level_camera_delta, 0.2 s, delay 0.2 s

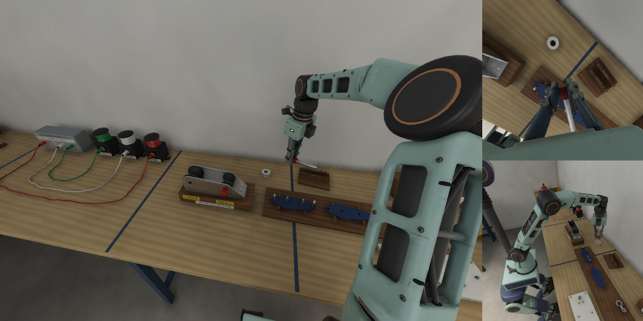R 199 448 560, 0 100 7, 73 -4 68, 20. Base. Camera 616, 0 64 77, 100 0 0

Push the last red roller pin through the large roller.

R437495470495465503481 B500500500
